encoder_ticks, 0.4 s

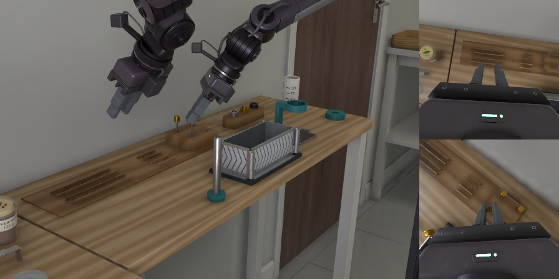R joints 43 27 -85 82 -22 -30 -113, 504 15 82, 41 38 -83, 68 -73 1, 13. L joints 53 79 -96 120 -16 -41 -77, 444 307 184, 57 3 -82, 5 -100 0, 24. Torso joints 916. Base. Camera -309 1037 503, 56 -75 -34, -80 -60 2
2541,2357,1078,2978,1799,1704,760,13,2648,2947,959,3408,1865,1582,1176,24,916,0,0,2048

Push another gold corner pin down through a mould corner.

2559,2403,1108,3104,1726,1644,817,1,2647,2948,959,3409,1866,1582,1176,24,916,0,0,2048
